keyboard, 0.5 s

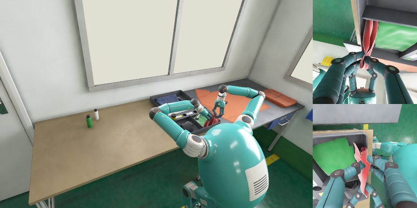R 572 810 1096, -2 97 -25, 48 -21 -85, 0, tips 0 -5 142, 12 6 145, -12 7 145. L 492 805 1058, 68 70 22, -47 18 86, 0, tips 0 6 143, 12 -8 145, -12 -9 146. Base. Camera 1727, 5 55 83, 100 -8 0

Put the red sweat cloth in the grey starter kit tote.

R> a14 f17 w23 k4 l2 L> a14 f16 w24 k4 e1 l1
